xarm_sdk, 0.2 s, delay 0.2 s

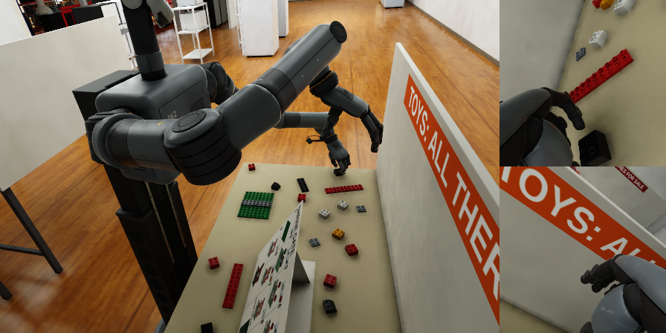R 537 50 1238, 0 0 -100, 100 0 0, 96, tips 17 -13 122, 29 106 123, 6 107 125, -18 107 121. L 469 586 782, 18 11 -98, -68 73 -5, 26, tips 17 -17 107, 27 -75 109, 6 -44 75, -13 -41 67. Base. Camera 590 -631 1606, -36 76 -55, 92 37 -9
right.set_servo_cartesian([536.8, 50.3, 1238.4, -180.0, 0.0, 90.0])
right.set_gripper_position(850)
right.move_thumb(16.8, -12.7, 121.9)
right.move_index(29.1, 106.0, 123.5)
right.move_middle(5.6, 107.0, 124.6)
right.move_ring(-18.0, 106.8, 121.1)
left.set_servo_cartesian([469.3, 586.0, 782.0, -177.2, 11.9, -136.6])
left.set_gripper_position(228)
left.move_thumb(17.0, -17.3, 107.4)
left.move_index(26.6, -75.2, 108.8)
left.move_middle(5.6, -43.7, 74.8)
left.move_ring(-13.1, -40.6, 67.0)
base.move(0.0, 0.0, 0.0)

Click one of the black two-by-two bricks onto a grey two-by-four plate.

right.set_servo_cartesian([537.0, 50.6, 1238.3, -180.0, 0.0, 90.0])
left.set_servo_cartesian([469.9, 585.7, 767.1, -177.0, 11.8, -136.2])
left.set_gripper_position(152)
left.move_thumb(17.0, -22.3, 107.4)
left.move_index(25.3, -67.6, 108.8)
left.move_middle(5.6, -43.7, 74.9)
left.move_ring(-13.2, -40.6, 67.1)
base.move(-0.1, 0.0, 0.0)
